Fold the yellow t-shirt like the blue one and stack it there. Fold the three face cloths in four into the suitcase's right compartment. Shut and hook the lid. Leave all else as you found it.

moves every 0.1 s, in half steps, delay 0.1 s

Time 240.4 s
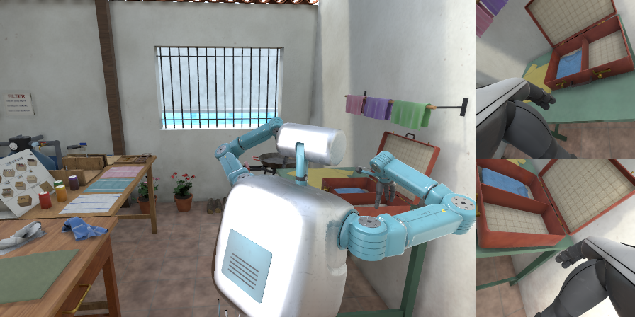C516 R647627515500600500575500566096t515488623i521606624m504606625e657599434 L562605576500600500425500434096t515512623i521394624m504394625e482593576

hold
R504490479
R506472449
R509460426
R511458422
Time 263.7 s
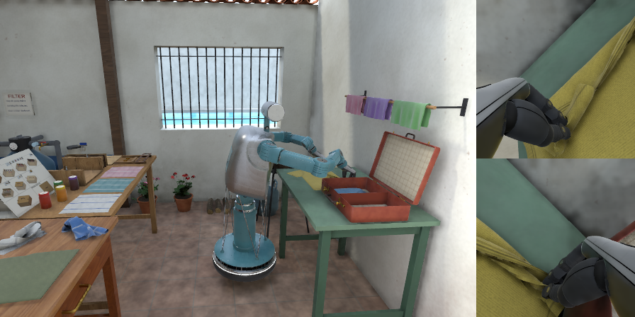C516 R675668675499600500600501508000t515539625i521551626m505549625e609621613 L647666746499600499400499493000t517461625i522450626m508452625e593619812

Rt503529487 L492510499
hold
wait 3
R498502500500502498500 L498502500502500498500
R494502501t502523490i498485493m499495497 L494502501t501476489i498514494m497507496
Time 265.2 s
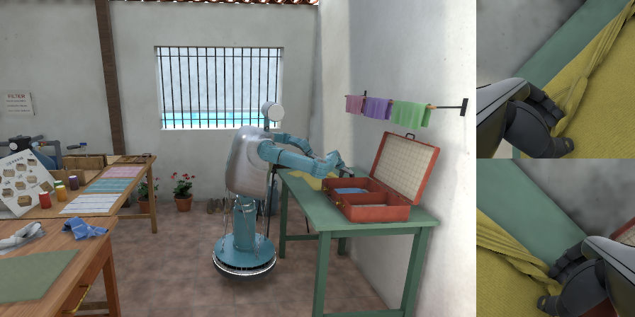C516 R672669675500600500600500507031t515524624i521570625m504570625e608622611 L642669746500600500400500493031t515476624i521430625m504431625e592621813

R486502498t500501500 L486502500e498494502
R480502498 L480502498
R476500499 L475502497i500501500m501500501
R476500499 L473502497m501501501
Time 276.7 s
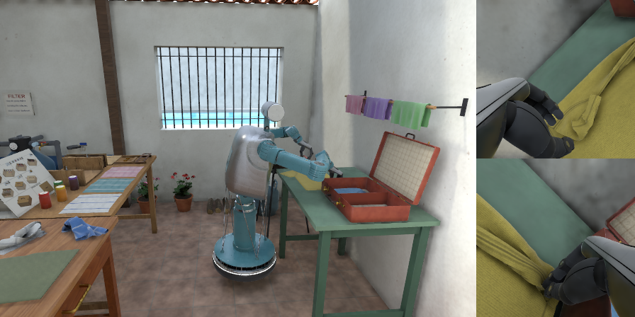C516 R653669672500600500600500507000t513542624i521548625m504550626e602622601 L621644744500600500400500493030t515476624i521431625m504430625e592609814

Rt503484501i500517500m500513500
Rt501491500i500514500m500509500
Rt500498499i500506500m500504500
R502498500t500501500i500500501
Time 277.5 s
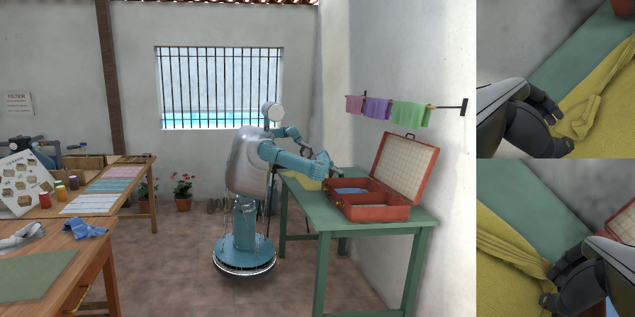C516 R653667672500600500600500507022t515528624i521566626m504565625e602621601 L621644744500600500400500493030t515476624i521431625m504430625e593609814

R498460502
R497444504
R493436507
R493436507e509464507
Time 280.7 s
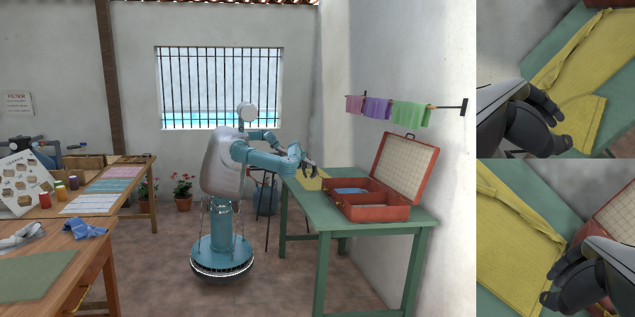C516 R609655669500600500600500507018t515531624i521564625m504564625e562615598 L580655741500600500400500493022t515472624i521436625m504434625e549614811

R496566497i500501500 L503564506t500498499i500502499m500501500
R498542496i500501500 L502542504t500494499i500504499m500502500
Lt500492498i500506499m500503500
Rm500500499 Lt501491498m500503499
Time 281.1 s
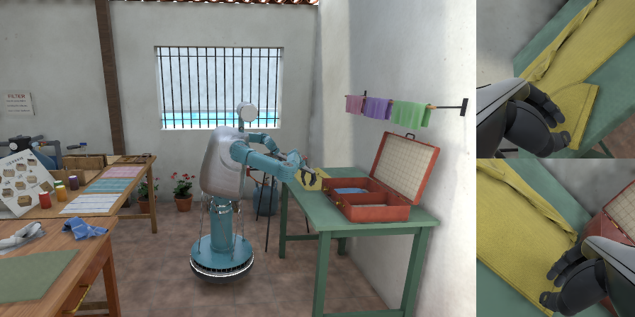C516 R608666669500600500600500508019t515530624i521564625m504564626e560622597 L580666741500600500400500493012t516465623i521440624m504436625e547622813

Lt499507502i500494502m500499501
L500500500i500492502m500498501
hold
hold
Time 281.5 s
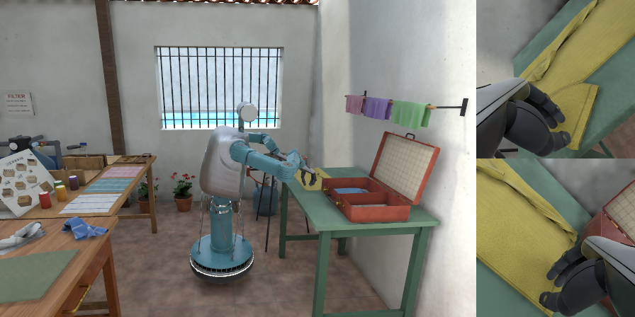C516 R608666669500600500600500508019t515530624i521565625m504564625e559622597 L580666741500600500400500493017t515468624i521437625m504436625e547622813

R502500500
hold
hold
hold
R498508500e500496500 L500508500500498500500e502498500
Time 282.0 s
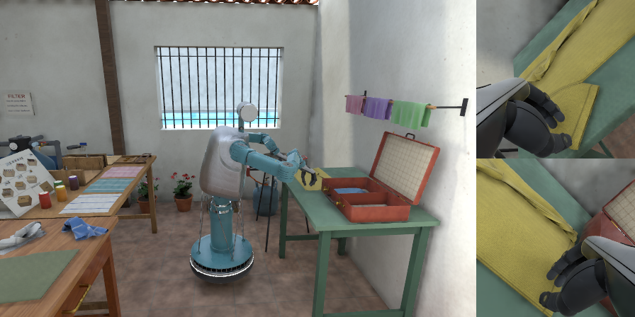C516 R608666669500600500600500508019t515530624i521565625m504564625e560622597 L580666741500600500400500493019t515470624i521436625m504436625e547622813

R498516500 L500516500
R498520500 L502520500
R500520500 L502520500
R500512500 L500514498
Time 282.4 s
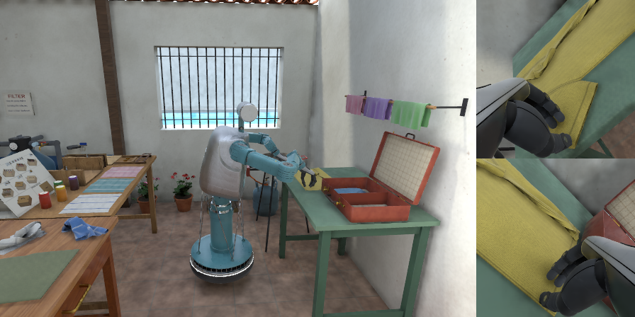C516 R608669669500600500600500508019t515530624i521565625m504564625e559622597 L580669741500600500400500492019t515470624i521436625m504436625e547622812

hold
L500500500
hold
hold
hold
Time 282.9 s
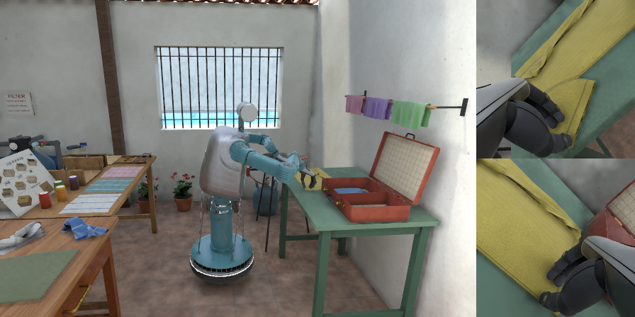C516 R608670669500600500600500508019t515530624i521565625m504564625e559623597 L580670741500600500400500492019t515470624i521436625m504436625e546623812

hold
L502500500
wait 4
R500502500
R500504500 L500504500
R500506500
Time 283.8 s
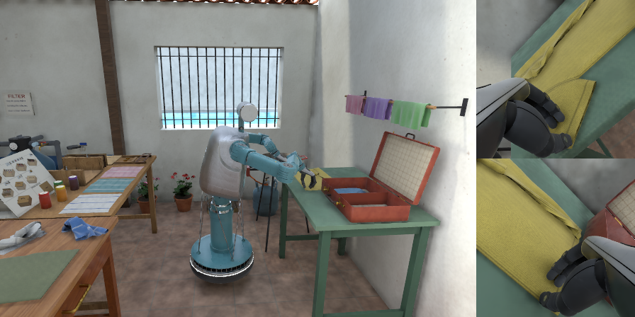C516 R608670669500600500600500508019t515530624i521565625m504564625e559623597 L581670741500600500400500492019t515470624i521436625m504436625e547623812

R500506500 L500506500
R500508500 Lt501500500
Li500499500
hold
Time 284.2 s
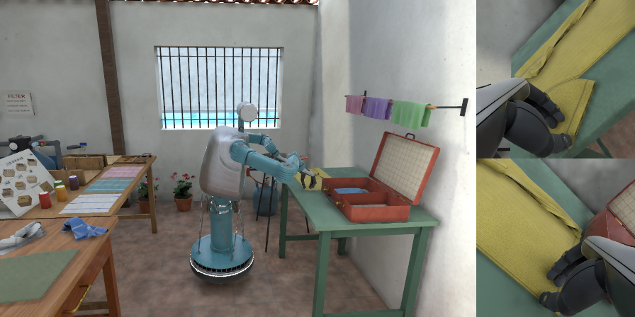C516 R608671669501600500600499508019t515530624i521564625m504564625e559623597 L581671741500600500400500492019t515470624i521436625m504436625e546624812

Rm500501501 L500506500t501501500
Rt500499500
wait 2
Rt500503500i500496500m500497500 Lt500496500i500502500m500503500
R502506500t500504500i500495500m500496500 L502504502t500495500i500503500m500504500
R504506501t500504500i500495500m500495500 L504504501i500504500m500504500
R504506501t500504500i500495500m500496500 L504506501t500495500i500504500m500504500
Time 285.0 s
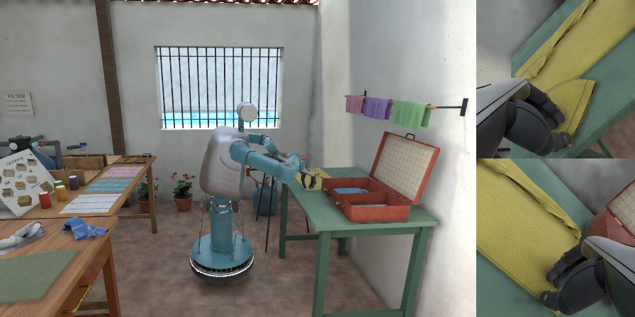C516 R609671669501600500600499508014t515532624i521561625m504561625e559623597 L581671741500600500400500492013t515467624i521438625m504439625e546624812

R504506501t500504500i500495500m500496500 L504506501t500496500i500504500m500504500
R504506500t500504500i500495500m500496500 L506504501t500496500i500504500m500504500
R504506500t500504500i500494500m500496500 L506504501t500495500i500504500m500504500
R506506499t500504500i500494500m500496500 L506506501t500495500i500504500m500504500
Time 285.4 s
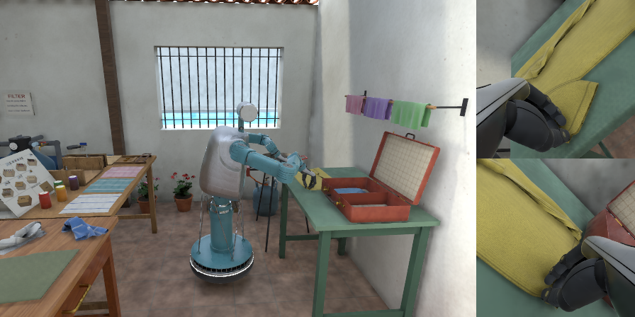C516 R610671669501600500600499508004t515536624i521555626m504555625e559623597 L582671741500600500400500492004t515463625i521444625m504444625e546624812

Rt500505500i500494499m500496500 Lt500495500i500504501m500504501
R502508500t500505500i500494498m500496500 L502506500t500494500i500504501m500504501
Rt500506500m500495501 L502506500t500493499i500505499m500505500
R500506500t500502499m500495500 Lt500493499i500506498m500505499
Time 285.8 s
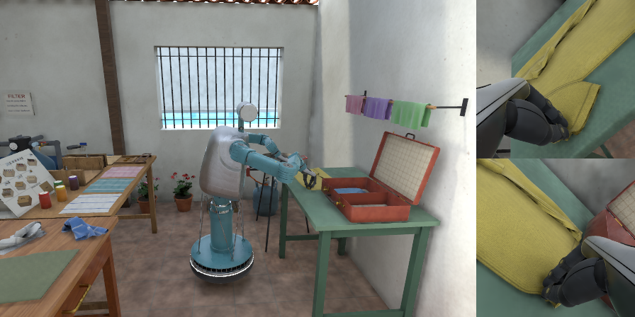C516 R610671669501600500600499508000t515538625i521550625m504551625e560623598 L583670742501600500400501492000t515459625i521448626m504449626e546623812

Rt501511496i499496498m500498498 L500506500t501490496i499507497m500503498
Rt502521492i498489496m501495496 Lt502479492i498513495m500506497
Rt504530487i498484492m501493495 Lt504469486i498518491m501508495
Ri498482491 L500504502i499519491m501508496
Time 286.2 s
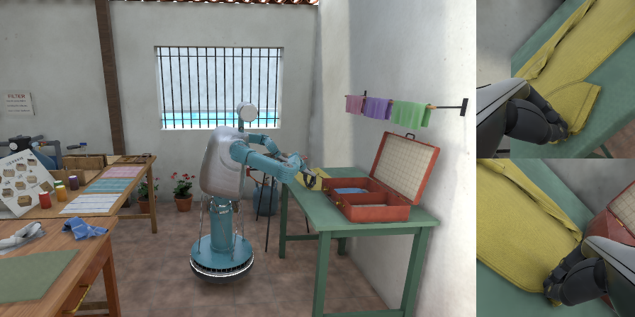C516 R610671669500600500600500508000t513543624i520549625m504548624e560623598 L583671741500600500400500492000t513458625i519451625m504453624e547623812

hold
hold
Ri497483492
L502500500
R506496501 L516480500
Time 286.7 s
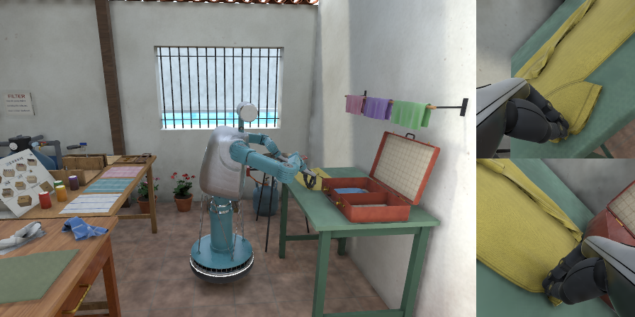C516 R610671669500600500600500508000t514544624i522548625m504548624e560623598 L583671742500600500400500492000t514457625i521451625m505453624e546623812

R512486503500502502500m500493496 L534456502
R516478502t505526488 L545442505
R516476502500500500500 L545442507
R516478502 L545446505
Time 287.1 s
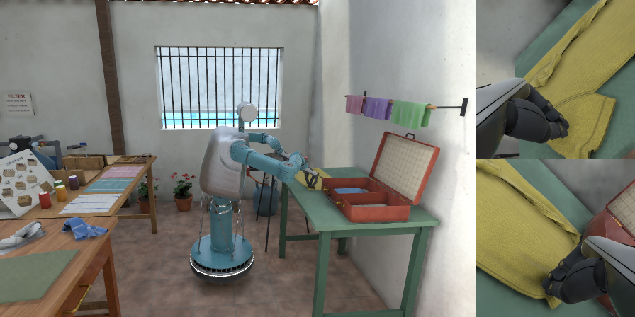C516 R612668669499600500600501507000t513545623i522548625m503548624e561622599 L589663742500600500400500492000t514457625i522451625m505453624e548620812

R516482500i497482491m502493497 L545450505
R516484500 L545452505t501500499i500498500m499496501
R516484502t502498501i499501500m501502501 L545456505e511472491
R516484502t503501500 L545462505t501495498i499503499m499499500e511474491
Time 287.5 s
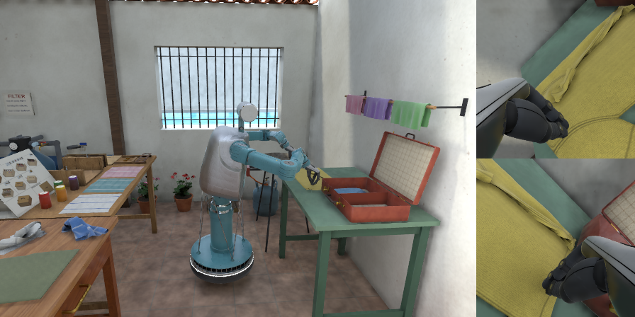C516 R616664669499600500600501508000t513545624i521548625m504548625e562620600 L599652743500600500400500492000t515457625i522450626m505452624e551614810

R516486502t503506498i499496498m500499499 L545466505t502483493i498511495m500504498
R516490502t503513495i499491496m500496498 L543472505t501490497i499507497m500502499
R516492502t502511496i499492497m500497498 L541478505t501498499i500502499m500499500
Rt502505498i500496499m500499500 L527486503t501498499
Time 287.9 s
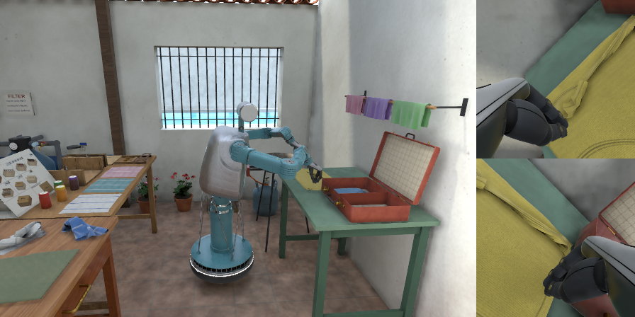C516 R619661670499600500600501508000t513544624i521551625m504549625e563619601 L608645744500600500400500492000t514456624i521449625m504451624e553610808

Rt501500499i500499499m500501500 L512496501500500500500
Ri500499499
R500500500 Lm500501500
Rt501503499i500498500 Lt500497499
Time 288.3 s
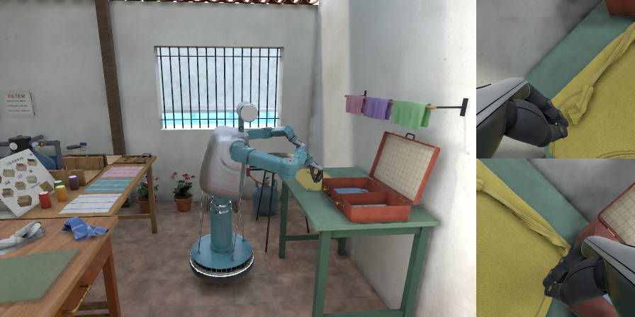C516 R620661670500600500600500508000t513543624i521551625m503550625e563618602 L612643744500600500400500492000t515457624i522448626m504450624e554609806

hold
R498502498t501501500i500499500m500501501 L492506501t500498499i500501499m500499500
R492504499t501492500i501507500m499508501 L473520497t500507500i501493501m500492501
R486506498t501482501i501515501m500513501 L459530495t500517500i501486501m500484501
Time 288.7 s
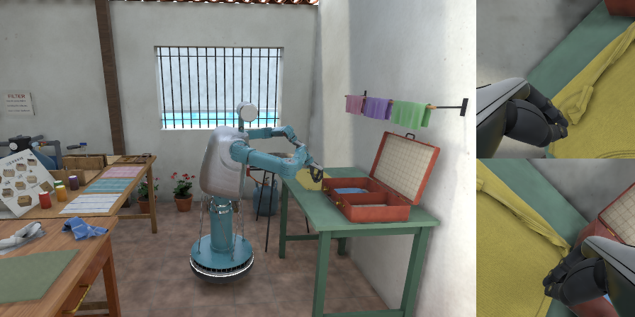C516 R620661670500600500600500508000t514543623i522551626m503550625e563619602 L611643744500600500400500492000t514457624i522448626m504451625e554609806

R484506498t501481500i502519500m501513499 L455534495t500520500i500482500m500482500
R484508498t500486500i499514500m501512500 L455536495t500514500
R484508498i499507499m500509500 L455536495m500493500
R484508498t500498500 L455534495e488512514
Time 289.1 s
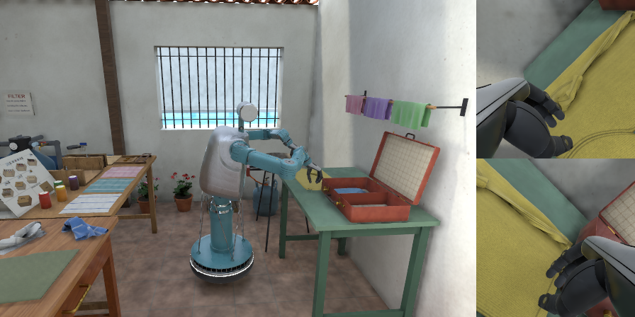C516 R617662669500600500600500508027t515525624i523569626m504565625e562619600 L602650743500600500400500492029t514476624i522431626m504432625e551613809

R484506498m500502500 L455534495i499500500e489510511
R484506498i499500500 L455534495500500500500t501499500
R486508498i499499500 L455536495
R486508498 L455534495
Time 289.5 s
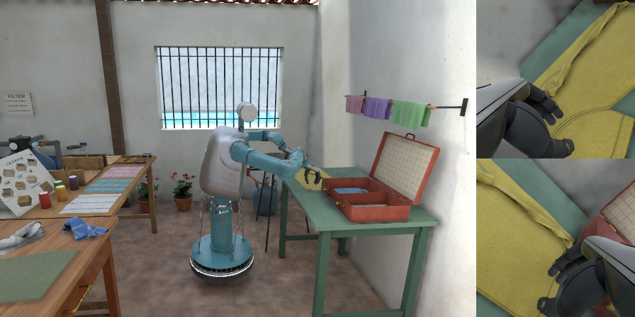C516 R614663669500600500600500508033t515523624i522571626m504571625e561620599 L592658742500600500400500492033t515478624i521429626m504429625e549616811

R484508498 L455534495
R486506498 L463528496
L482516498
hold
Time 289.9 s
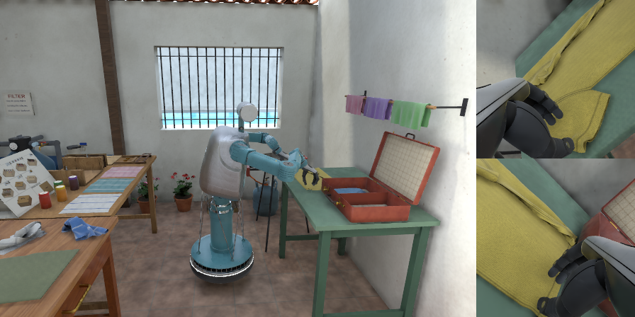C516 R611665669500600500600500508033t515523624i521571626m504571625e560621598 L583664742500600500400500492032t515477624i521429626m504429625e547621812

L500500498
hold
R500504502500498498500 L502504500
R502514502e500500500 L504514501500500498500
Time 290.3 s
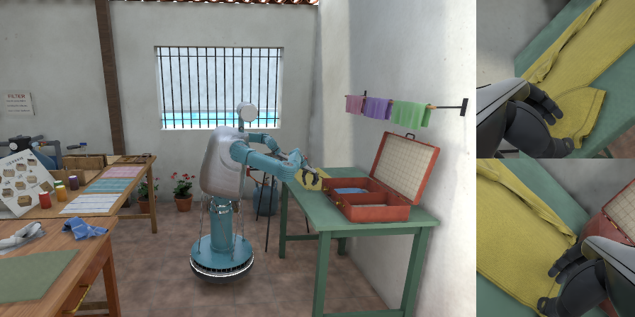C516 R610665669500600500600500508033t515523624i521571626m504571625e560621598 L583665741500600500400500492032t515477624i521429626m504429625e547621812

R504524501500500496500 L504522503500500496500
R506524499 L504524501500500496500
R502520502500500496500 L504520501501502496500
R500510500
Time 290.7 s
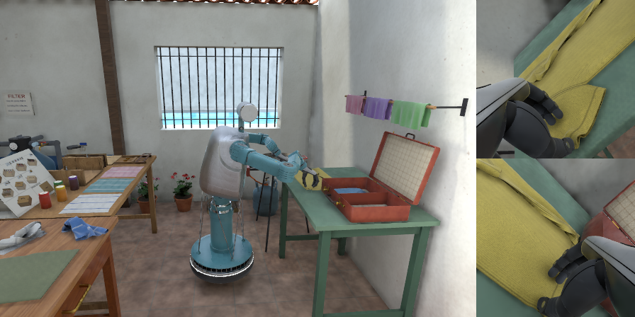C516 R611669669502600500600498508033t515523624i521570626m504571625e560623598 L584669742502600500400502492032t515477624i521429626m504429625e546623813

hold
R500500500
hold
R500502500 L500502500
R500504500 L500504500
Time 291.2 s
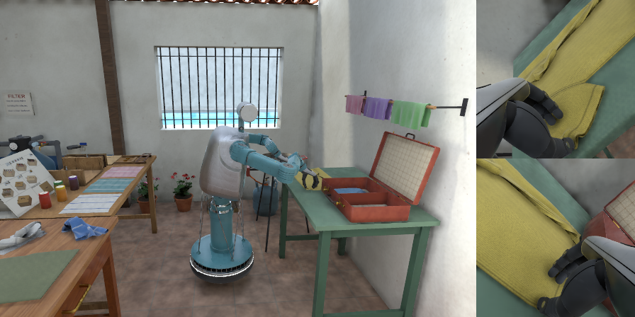C516 R611670669503600500600497508033t515523624i521570626m504571625e560623598 L584670742503600500400503493032t515477624i521429626m504429625e546624813

R500506500 L500506500
R500506500t501501501 L500506500
R500508500 L500506500
Lt500500501
